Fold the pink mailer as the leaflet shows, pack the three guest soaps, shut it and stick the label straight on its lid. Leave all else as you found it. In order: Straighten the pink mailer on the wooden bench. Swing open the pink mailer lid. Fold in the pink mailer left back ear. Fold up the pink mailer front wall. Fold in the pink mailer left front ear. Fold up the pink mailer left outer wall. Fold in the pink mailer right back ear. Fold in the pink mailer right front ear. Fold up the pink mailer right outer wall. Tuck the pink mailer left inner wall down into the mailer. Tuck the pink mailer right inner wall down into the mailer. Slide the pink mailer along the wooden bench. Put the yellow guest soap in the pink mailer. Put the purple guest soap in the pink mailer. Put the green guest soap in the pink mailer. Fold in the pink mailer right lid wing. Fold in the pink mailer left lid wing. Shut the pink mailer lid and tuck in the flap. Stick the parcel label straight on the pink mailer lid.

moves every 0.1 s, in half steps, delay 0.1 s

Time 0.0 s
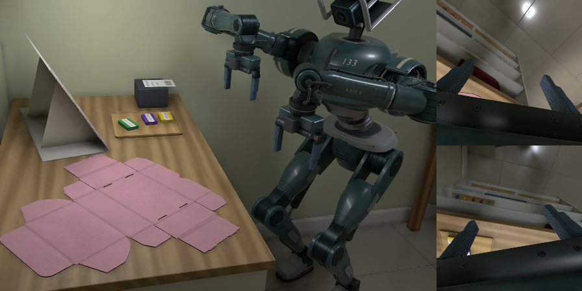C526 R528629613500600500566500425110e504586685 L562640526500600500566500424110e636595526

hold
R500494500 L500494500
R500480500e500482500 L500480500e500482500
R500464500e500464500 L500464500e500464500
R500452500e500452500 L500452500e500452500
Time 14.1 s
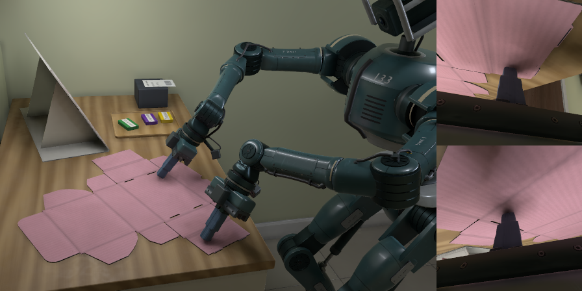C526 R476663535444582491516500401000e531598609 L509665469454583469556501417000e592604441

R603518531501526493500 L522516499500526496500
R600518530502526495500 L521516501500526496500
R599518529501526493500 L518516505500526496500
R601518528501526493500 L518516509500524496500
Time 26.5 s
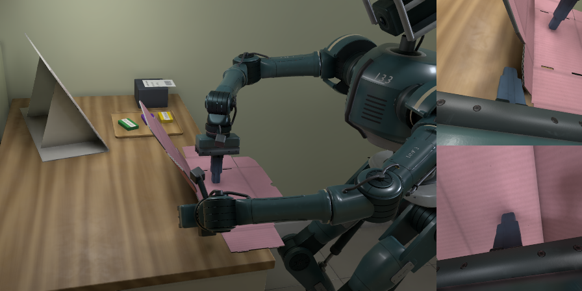C526 R512665533502599485404498471000e531608614 L501659484477557579596500528000e587616448

hold
L496504500
L494506501
hold
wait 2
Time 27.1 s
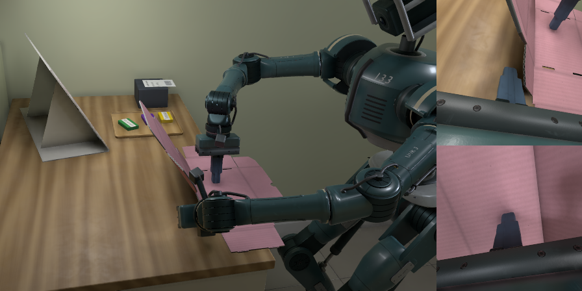C526 R512665533502599485404498471000e531608614 L501659484477557579596500528000e587616448

L519504509
L541504516e546494456
L553504515e557494451
L555504514
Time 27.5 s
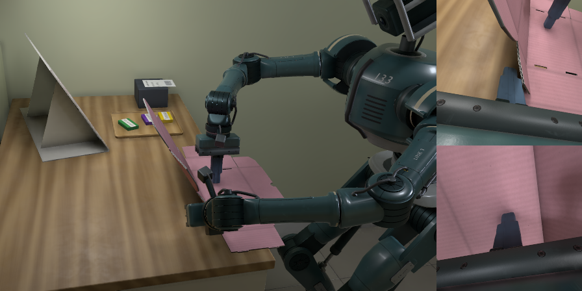C526 R512665533502599485404498471000e531608614 L505659485477557579596500528000e591615444

L551500516
L546496523
L536496534
L525496544
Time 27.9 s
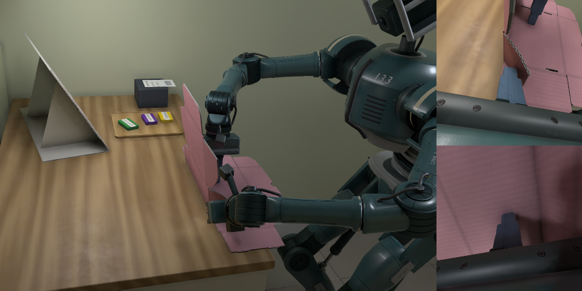C526 R512665533502599485404498471000e531608614 L517659490477557579596500528000e602615436

L511498552
L499500554
L484502551
L476504542
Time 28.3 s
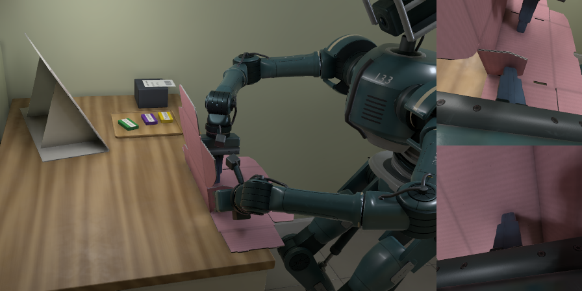C526 R512665533502599485404498471000e531608614 L519658500477557579596500528000e603615435

L480504529
L493502508
L518500483
L539498466498500501500
